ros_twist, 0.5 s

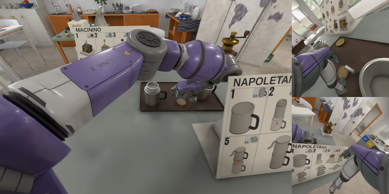R 447 -213 379, 0 0 -100, 100 0 0, 96, tips 15 -12 123, 21 106 124, 4 106 125, -13 107 122. L 598 146 27, 0 0 -100, 26 -97 0, 34, tips 15 -13 110, 15 -81 111, 7 -43 74, -10 -40 66. Base. Head 37 43. Camera 179 50 414, 58 44 -69, 60 -80 0

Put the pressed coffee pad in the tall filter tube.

right_twist: {linear: {x: 0.000, y: 0.000, z: 0.000}, angular: {x: 0.00, y: 0.00, z: 0.00}}
right_gripper: {position: 0.096}
right_thumb: {thumb_x: 0.000, thumb_y: 0.000, thumb_z: 0.000}
right_index: {index_x: 0.000, index_y: 0.000, index_z: 0.000}
right_middle: {middle_x: 0.000, middle_y: 0.000, middle_z: 0.000}
right_ring: {ring_x: 0.000, ring_y: 0.000, ring_z: 0.000}
left_twist: {linear: {x: -0.001, y: -0.001, z: -0.048}, angular: {x: 0.00, y: 0.00, z: 0.00}}
left_gripper: {position: 0.034}
left_thumb: {thumb_x: 0.000, thumb_y: 0.000, thumb_z: 0.000}
left_index: {index_x: 0.000, index_y: 0.000, index_z: 0.000}
left_middle: {middle_x: 0.000, middle_y: 0.000, middle_z: 0.000}
left_ring: {ring_x: 0.000, ring_y: 0.000, ring_z: 0.000}
cmd_vel: {linear: {x: 0.000, y: 0.000}, angular: {z: 0.000}}
head: {pan: 0.00, tilt: 0.00}
